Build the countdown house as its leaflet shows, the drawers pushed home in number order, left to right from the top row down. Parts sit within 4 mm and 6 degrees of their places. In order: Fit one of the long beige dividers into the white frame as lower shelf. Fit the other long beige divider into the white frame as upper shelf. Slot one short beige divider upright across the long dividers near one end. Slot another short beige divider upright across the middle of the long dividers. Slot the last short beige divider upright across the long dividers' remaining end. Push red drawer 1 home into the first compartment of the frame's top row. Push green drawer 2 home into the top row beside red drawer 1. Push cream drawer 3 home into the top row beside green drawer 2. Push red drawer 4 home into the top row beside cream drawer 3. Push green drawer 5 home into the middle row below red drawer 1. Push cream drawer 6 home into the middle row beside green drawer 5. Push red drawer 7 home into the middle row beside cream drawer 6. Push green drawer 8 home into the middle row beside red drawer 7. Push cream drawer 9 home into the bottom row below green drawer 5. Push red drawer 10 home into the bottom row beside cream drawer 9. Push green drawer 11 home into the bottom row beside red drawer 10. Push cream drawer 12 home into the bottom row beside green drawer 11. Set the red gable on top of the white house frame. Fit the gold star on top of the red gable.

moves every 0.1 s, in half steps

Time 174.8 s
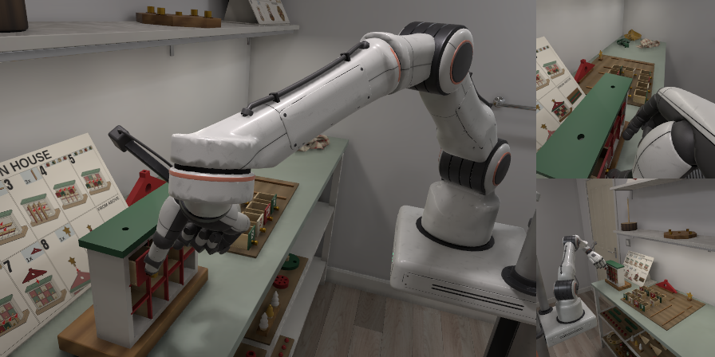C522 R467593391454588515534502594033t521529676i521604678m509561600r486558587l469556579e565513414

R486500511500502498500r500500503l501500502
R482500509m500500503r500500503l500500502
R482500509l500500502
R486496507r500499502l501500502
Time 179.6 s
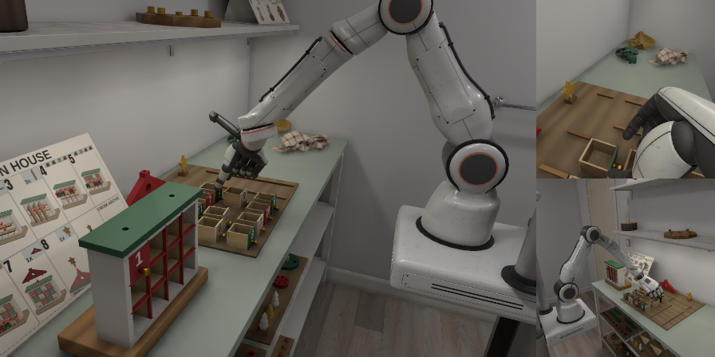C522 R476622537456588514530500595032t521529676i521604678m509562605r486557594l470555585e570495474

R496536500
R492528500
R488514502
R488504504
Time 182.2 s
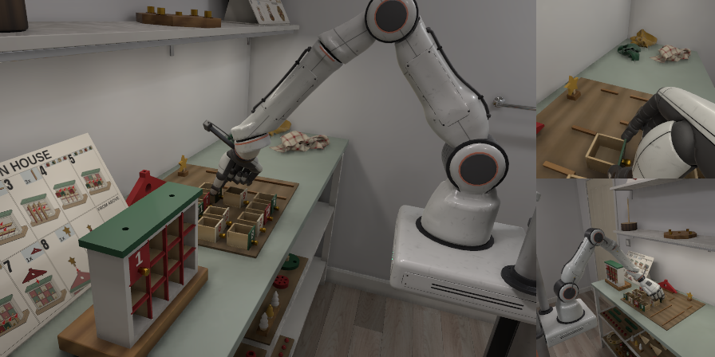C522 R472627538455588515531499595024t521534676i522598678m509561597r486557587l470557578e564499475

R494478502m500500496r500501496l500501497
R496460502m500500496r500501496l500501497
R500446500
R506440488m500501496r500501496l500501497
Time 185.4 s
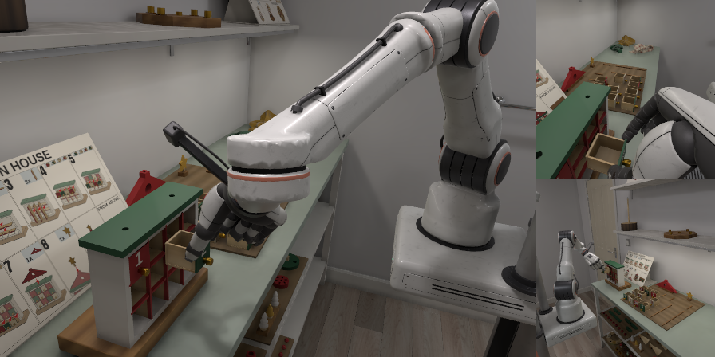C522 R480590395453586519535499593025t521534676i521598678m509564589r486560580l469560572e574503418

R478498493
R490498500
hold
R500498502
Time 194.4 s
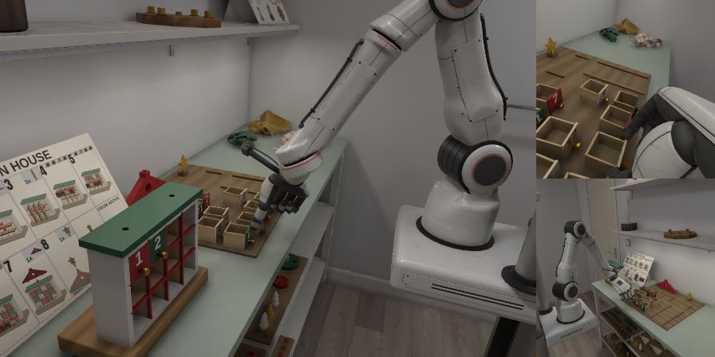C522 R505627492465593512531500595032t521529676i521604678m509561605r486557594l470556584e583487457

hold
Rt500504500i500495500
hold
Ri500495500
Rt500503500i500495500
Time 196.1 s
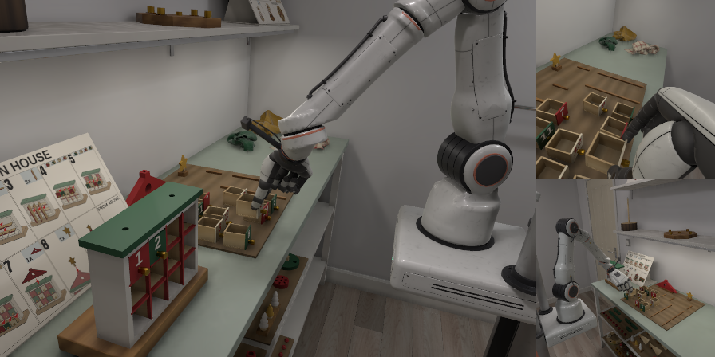C522 R504610486464592512532500595024t522534676i521597677m509562592r486558582l469558575e595483457

R482462413
R480470401500502500500m500502498r499502498l500501498
R478472397500502502500
R480474395
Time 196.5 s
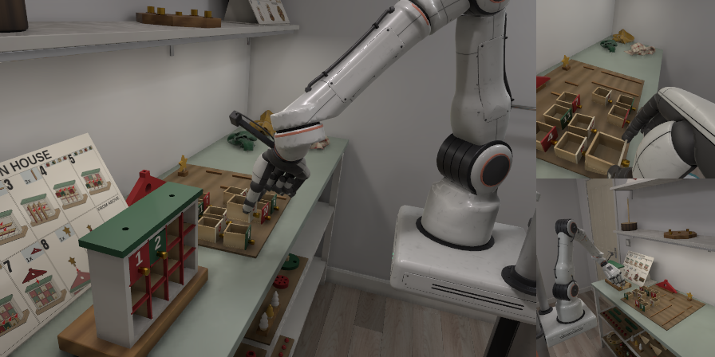C522 R499603464463592514533499594025t522534676i521597677m509564589r486560580l469560572e594483452

R480476395
R478476395498500502500
R480478395
R480478397
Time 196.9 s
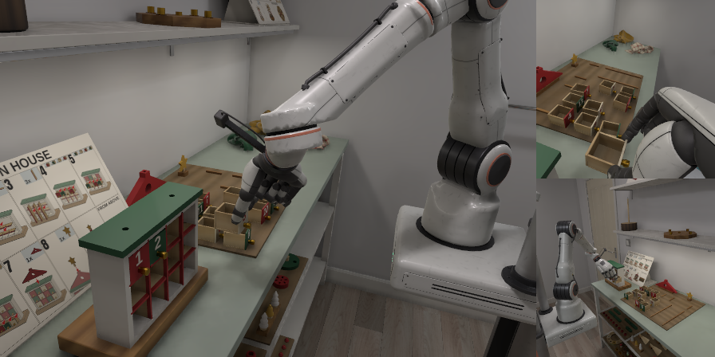C522 R495598441463592514534499594025t522534676i521597677m509564589r485560580l469560572e589486444

R478476395498500502500
R476476395
R474478399500500502500
R472478407
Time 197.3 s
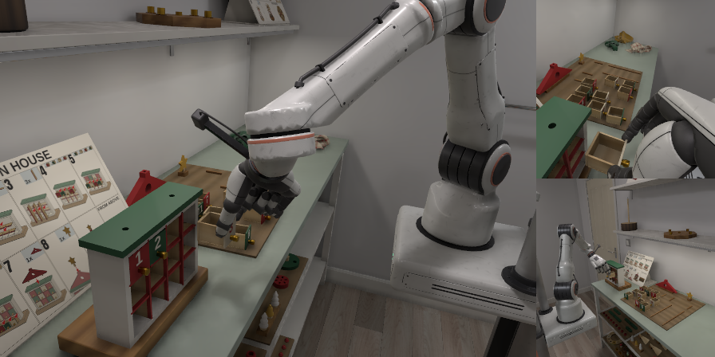C522 R489592419462591515535499594025t522534676i521597677m509564589r485560580l469560572e582491434

R469482423
R466488449498500504500
R471492473
R482496491
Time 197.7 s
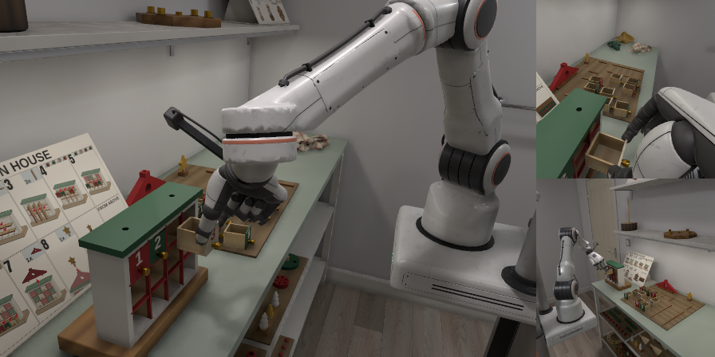C522 R482590408461591515535499594025t522534676i521597677m509564589r485560580l469560572e576497426

R490498500
R498498502
hold
hold
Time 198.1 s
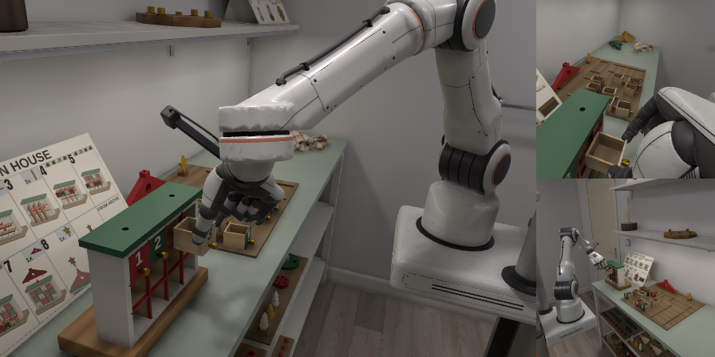C522 R481590409461591515535500594025t522534676i521597677m509564589r485560580l469560572e576498426

hold
R498498502498498500500
R494498502
R490498504496498500500
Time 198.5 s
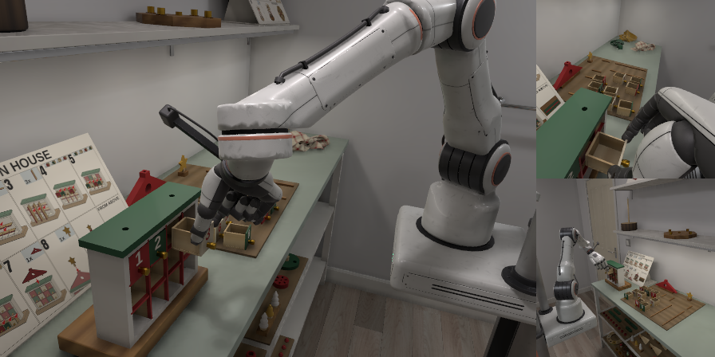C522 R481590408461591514534501594025t522534676i521597677m509564589r485560580l469560572e575498427

R486498505
R480498509498500500500
R472500511
R467500513
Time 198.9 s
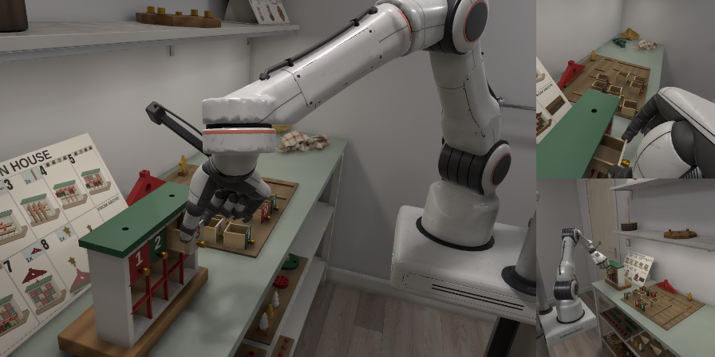C522 R475590410461591512534502594025t522534676i521597677m509564589r485560580l469560572e573499427

R465500515
R471500513
R478498509
R490498504
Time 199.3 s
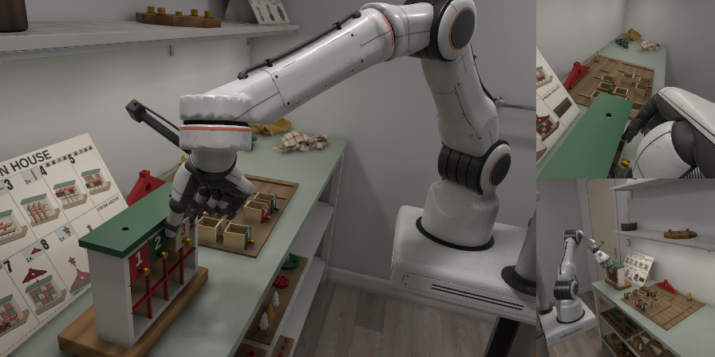C522 R469590412461591512534502594025t522534676i521597677m509564589r485560580l469560572e569502427

hold
R504498502
hold
hold
Rt500514497i503486497r500501499
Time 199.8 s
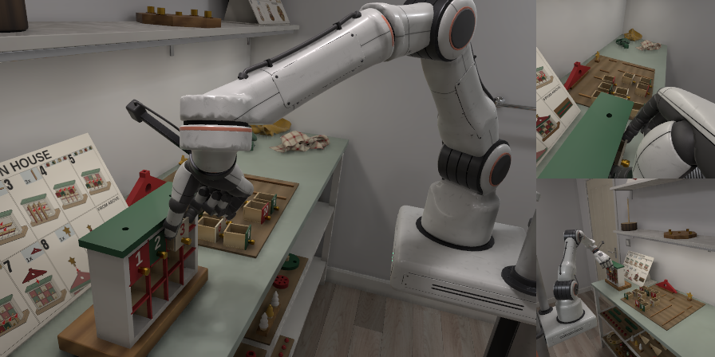C522 R469590412461591512534502594025t522534676i521597677m509564589r485560580l469560572e569502427

Rt500507499i502493499r500501500
R502500502t501500500i499500500r500499500
Rt500499500i499501500r500499500
R504500500t500498500i499501500
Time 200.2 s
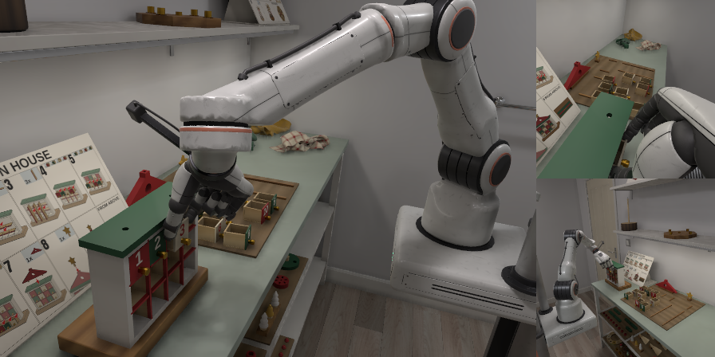C522 R469591412461591512534502594028t522532676i520599678m509564589r486560580l469560572e569502427

R506498500t500498500i500502500
R510498500t500497500i500503500
R518500497
R530500497t500499500i501502500m500499505r500500504l500499502
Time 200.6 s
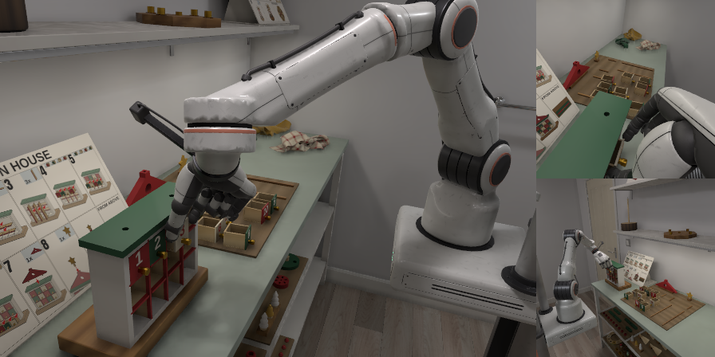C522 R470591412461591512534502594031t522530676i520601678m509564589r486560580l469560572e570501427

R532502507502500502500i501502500m500499508r500499505l501497508
R527506523504502502500m499499508r500498511l501498505
R517508529504502502500m499500509r500498508l501498508
R509506528m500499508r500499506l501499506
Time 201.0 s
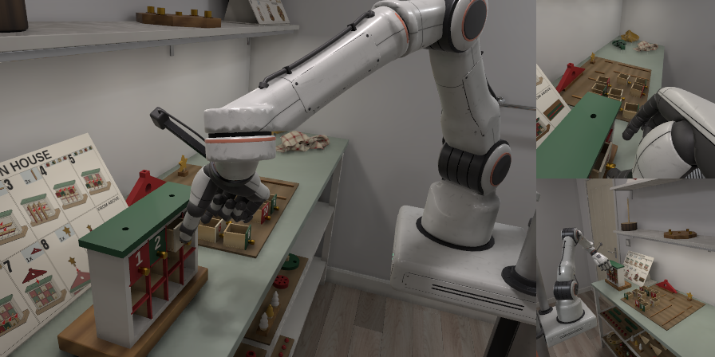C522 R476592415459590514534501594032t521529676i521604678m509562599r486557589l469557579e573498429

R501502518m500500503r500500503
R492500512m500500503r500500503
R484498509l500499501
R480498509
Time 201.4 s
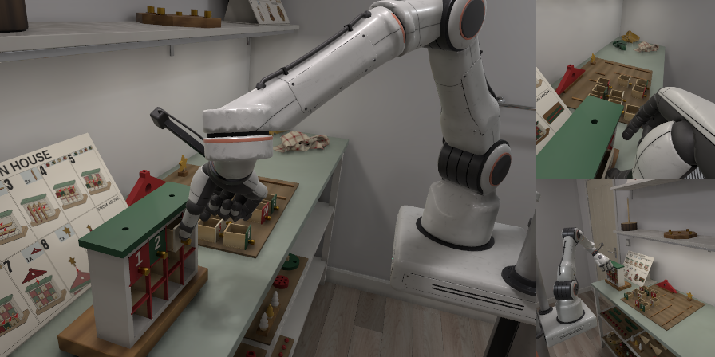C522 R474593418459590514534501594032t521529676i521604678m509562604r486557593l470556584e573498429

R482498509m500500501
R488498506m500500501
R496498504
R500498502
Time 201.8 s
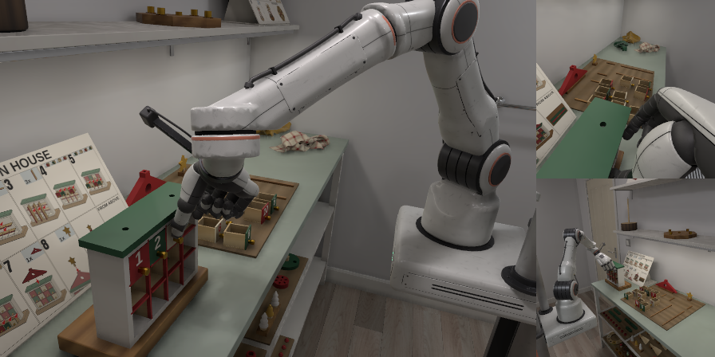C522 R471593419460590515535500594032t521529676i521604678m509562605r486557594l469555584e571500429

Rt500499500
hold
hold
R508498498
R516498497t500500501
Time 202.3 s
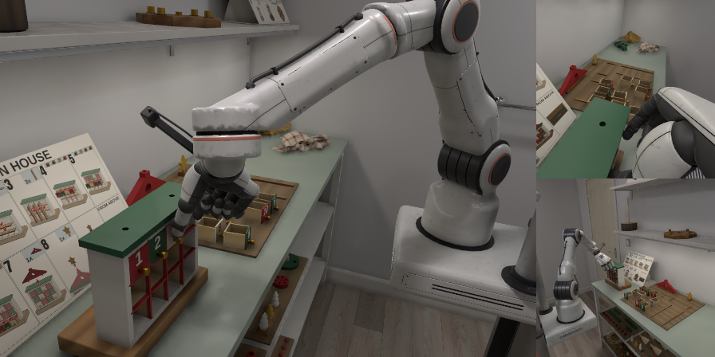C522 R471593419459590515535500594033t521529676i521604678m509562605r486557594l469555584e571499429

R530498497
R542500500
R543506524
R536514551500498498500
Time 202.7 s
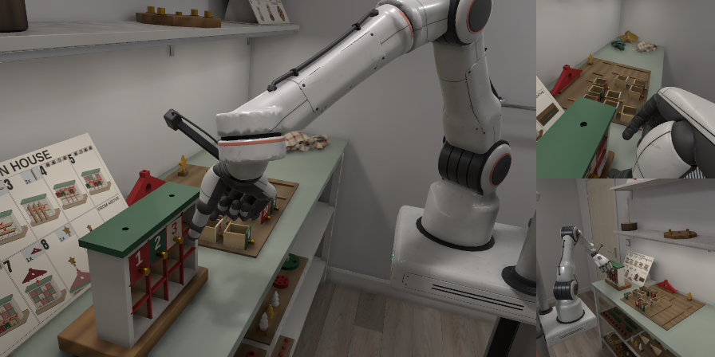C522 R478594420459590515534500594033t521529677i521604678m509562605r486557594l469555584e576496431

R527522577t500500499
R520524593500500496500
R514526600500498496500
R508526600
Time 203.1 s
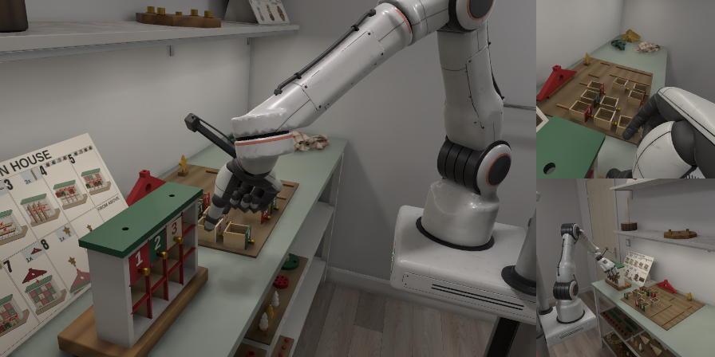C522 R483600441460591513532501595033t521529676i521604678m509562605r486557594l469555584e580491439

R498524602500500498500
R484524601500500496500
R468522595
R458522592502498498500
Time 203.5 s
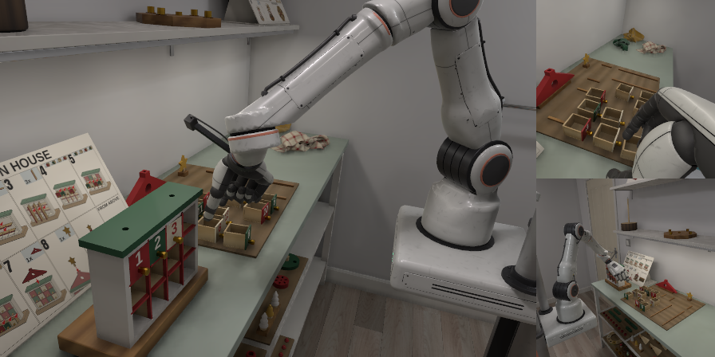C522 R478606462462592512532501595033t521529676i521604678m509562605r486557594l469555584e578490446

R450520588502498498500
R445520586
R445524580500500500500
R451528572500498500500
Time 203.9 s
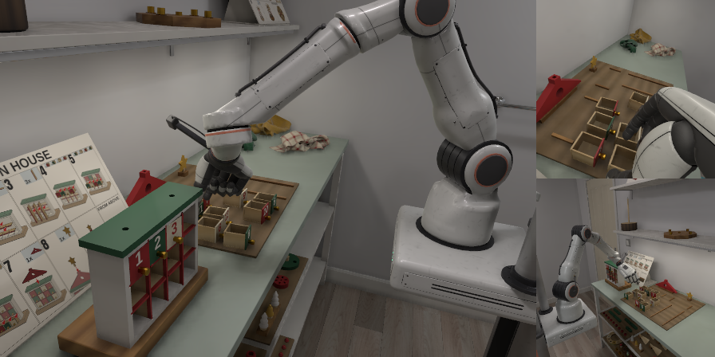C522 R466612480464593511531501595033t521529676i521604678m509562605r486557594l469555584e569495452

R462532556500498500500
R475532537
R489524518
R496512506
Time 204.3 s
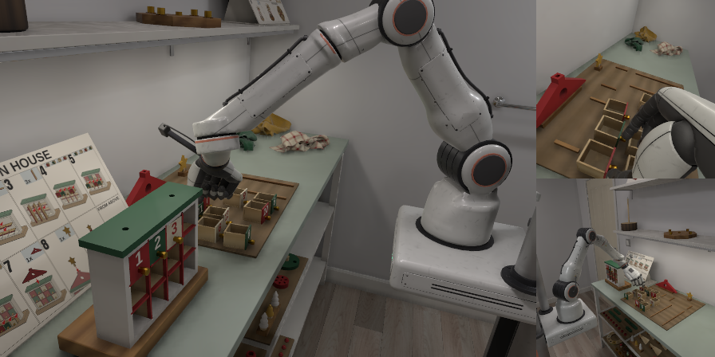C522 R461618487464593511530501595033t521529676i521604678m509562605r486557594l469555584e562499455

R502504502
hold
R502498500
hold
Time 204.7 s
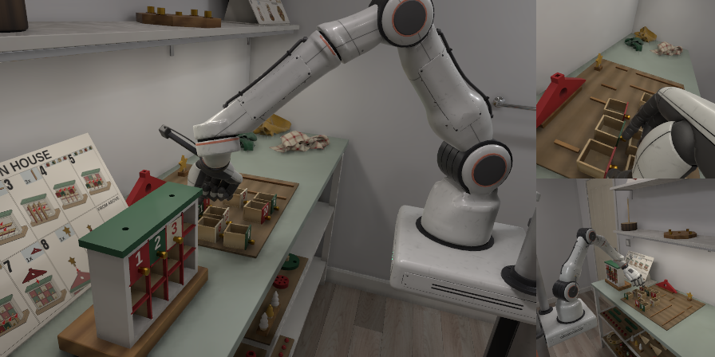C522 R462618487464593511530500595033t521529676i521604678m509562605r486557594l469555584e562499454

hold
hold
R502508500
R500520500
R498532498500500498500
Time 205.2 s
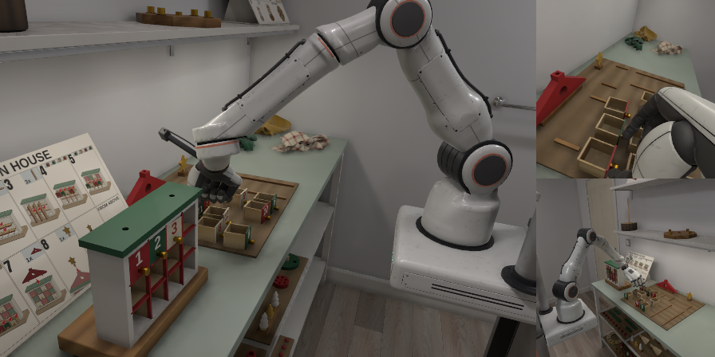C522 R461621487464593511530500595033t521529676i521604678m509562605r486557594l469555584e561501454

R498536500
R494528502
R488514504
R488502504
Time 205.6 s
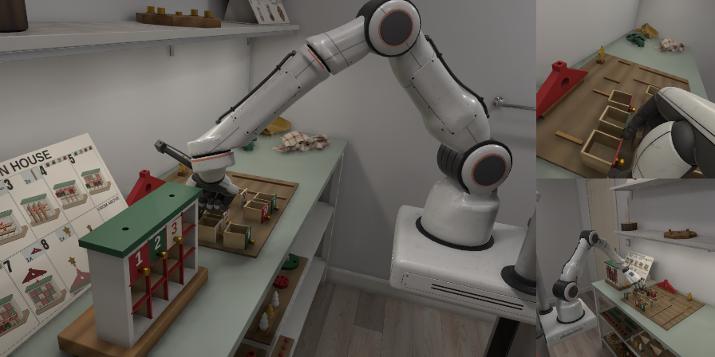C522 R459627487465593511530500595033t521529676i521604678m509562605r486557594l469555584e556504454

R492500504
R496498504
hold
hold
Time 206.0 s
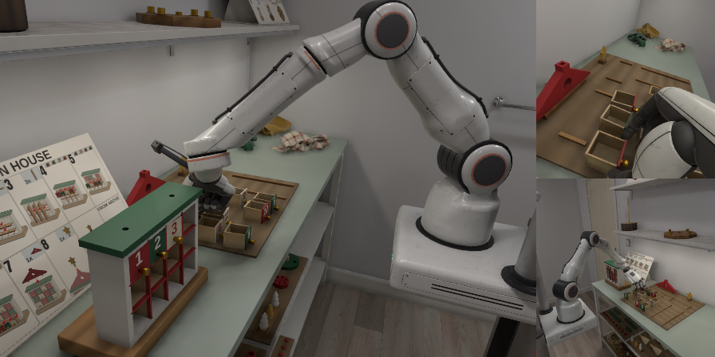C522 R458627487465593511530500595033t521529676i521604678m509562605r486557594l469555584e555505454

hold
Rt500504500i500496500
hold
Ri500496500
Rt500503500i500496500
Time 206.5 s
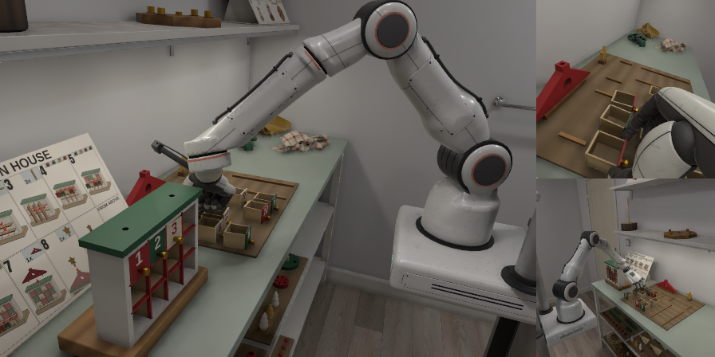C522 R458627487465593511530500595027t521532676i522600678m509562605r486557594l469555584e556505454

Rt500503500i500496500
Ri499500500
Rt500503499i500496499m500500499r500500499
Rt501509498i501490498m500500496r500500496l501501497
Rt501513498i502485497m500499495l502501496
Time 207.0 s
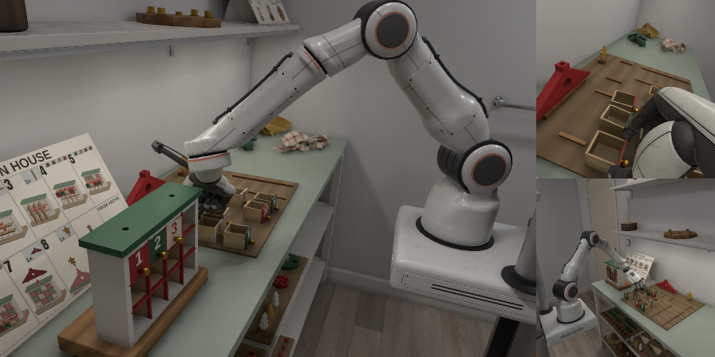C522 R458627487465593511530500595025t522534676i522599678m509562603r486557591l470556583e556505454

Rt501513498m500500495r500500496
R502494500t501514497i502486497m500500495r500500496l501501496
R502488500i501486497m500500496r500500496
R502474502m500500496r500501496l500500497
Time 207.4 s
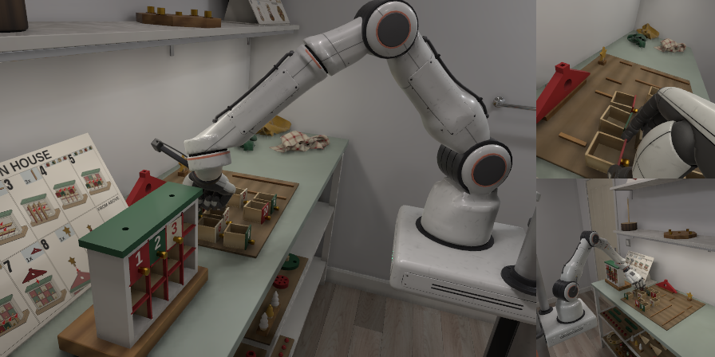C522 R458626487465593511530500595024t522534676i522598678m509561597r486557586l470557578e556505454

R502456502m500500496r500501496l500501497
R506444498
R512438490502502502500m500500496r499501496l500501497
R523440473
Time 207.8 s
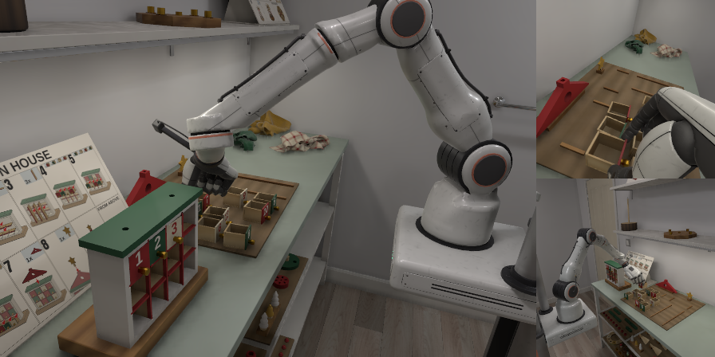C522 R459614486464593512531500595024t522534676i521598678m509562592r486558582l470558575e561500454

R538450452m500501497r499501497l500501497
R552458438500502500500
R559466430m500502498r500502498l500501498
R561470423500502502500
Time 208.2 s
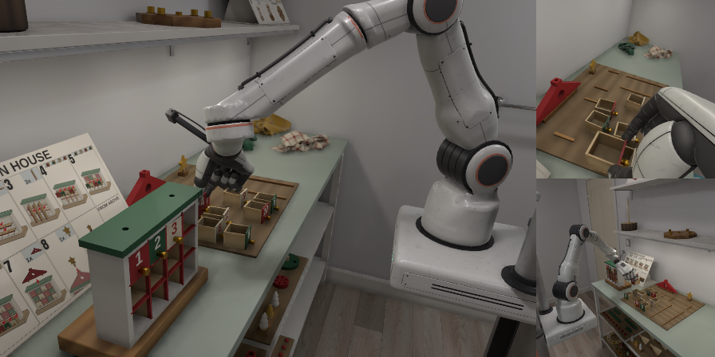C522 R470605471463592513531499595025t522534676i521598678m509563590r486560580l469559572e571493450

R563474423
R563474421
R561474421
R559474418498502500500
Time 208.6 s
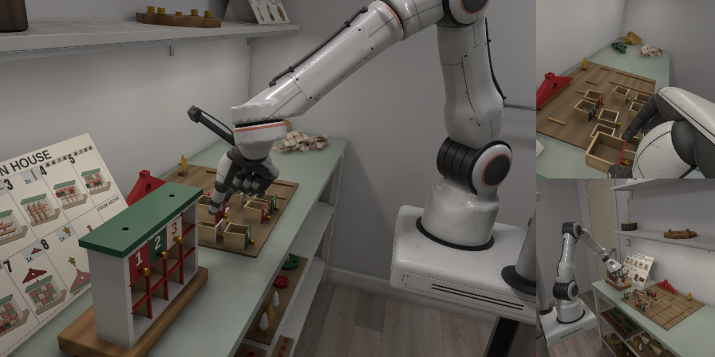C522 R483599454462592513532500595025t522534676i521598678m509564589r486560579l469559572e581489446

R555474418
R546474412500502500500
R532474409
R514476411
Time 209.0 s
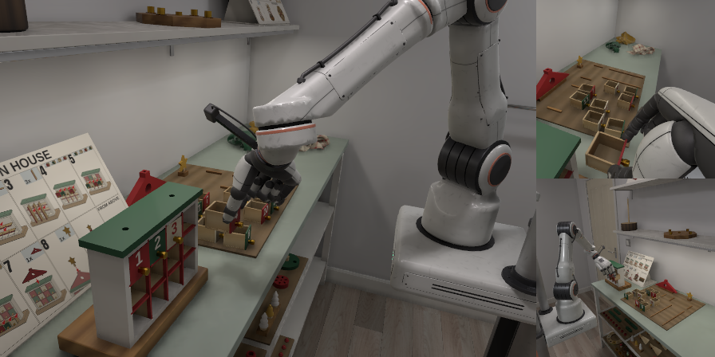C522 R492594434462591514533499594025t522534676i521598678m509564589r486560579l469559572e586487441

R497478416498500500500
R481482433t500514497r500501500
R472486453498500502500
R475492475
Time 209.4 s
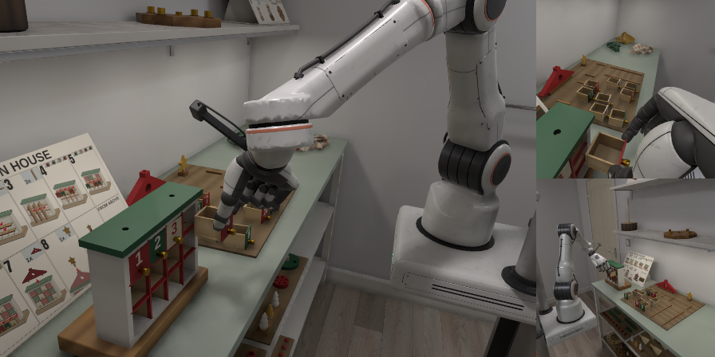C522 R488590422461591514534500594025t521534676i521598678m509564589r486561579l469559572e583491435

R484496493
R492498500
R498498502500500500500
hold
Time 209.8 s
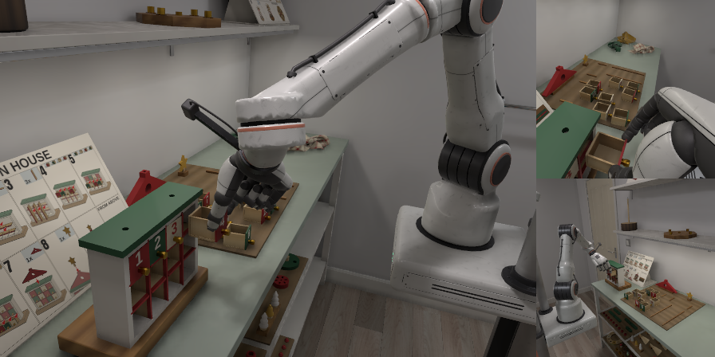C522 R486590421461591514534500594025t521534676i521598678m509564589r486561579l469559572e581492434

hold
R498500502498500502500
R494500502
R492500504500500502500
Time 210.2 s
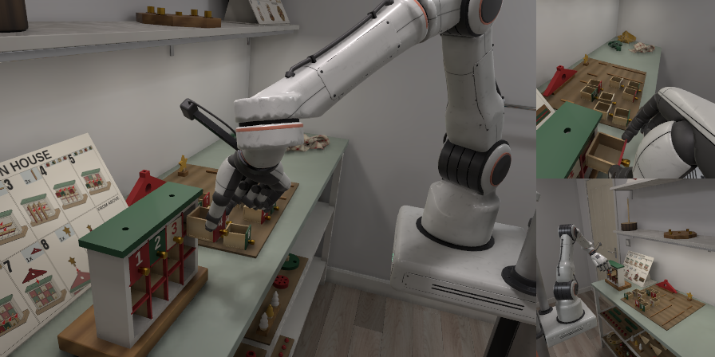C522 R485590421461591514534501594025t521534676i521598678m509564589r486561579l469559572e581492434

R486498507
R480498509
R472500511
R469502513
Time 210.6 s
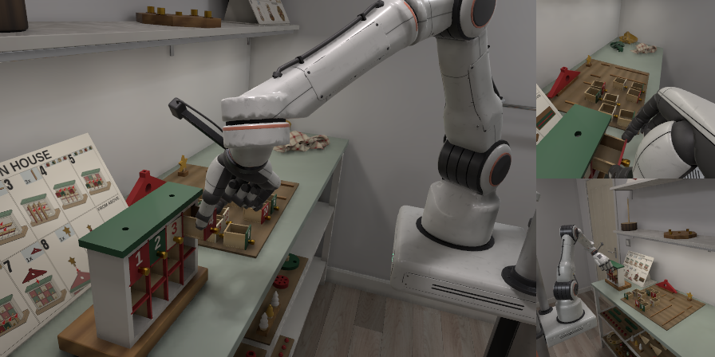C522 R479590423460591514534500594025t521534676i521598678m509564589r486561579l469559572e578494433

R465500515
R471500513
R480500509
R490498506500500502500
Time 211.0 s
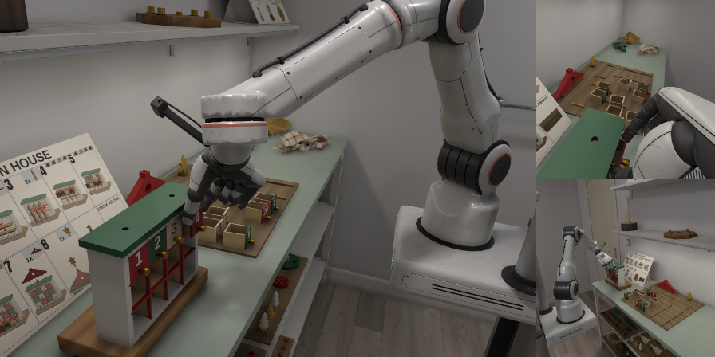C522 R473591425460591514534500594025t521534676i521598678m509564589r486561579l469559572e574496433

hold
hold
hold
R502500500t500507499i501493499
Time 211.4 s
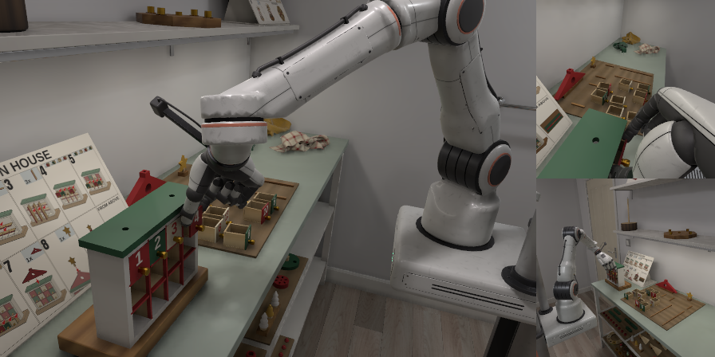C522 R473591425460591514534501594025t521534676i521598678m509564589r486561579l469559572e574496433

Rt500499500i500499500
R504500500i500501500
R506500500t500498500i500502500
R508500500t500498500i500502500
